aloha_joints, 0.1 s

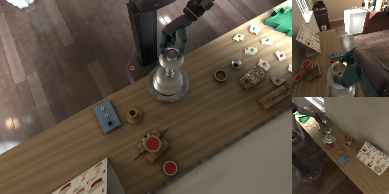R joints 26 19 35 117 110 -71 3, 477 -148 1212, 55 -33 -77, -53 -85 -1, 24, tips 15 20 124, 15 73 125, 6 45 63, -10 43 56, -22 41 51. Torso joints 851. Base. Camera 769 -374 1776, -32 10 -94, 48 88 -7
[0.462, 0.337, 0.605, 2.039, 1.913, -1.231, 0.057, 0.25, 0.015, 0.020, 0.124, 0.015, 0.073, 0.125, 0.006, 0.045, 0.063, -0.010, 0.043, 0.056, -0.022, 0.041, 0.051, 0.851, 0.000, 0.000, 0.000]

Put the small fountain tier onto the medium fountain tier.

[0.437, 0.408, 0.582, 2.058, 1.854, -1.228, 0.140, 0.09, 0.017, 0.042, 0.119, 0.018, 0.051, 0.119, 0.006, 0.045, 0.063, -0.010, 0.043, 0.056, -0.022, 0.041, 0.051, 0.851, 0.000, 0.000, 0.000]
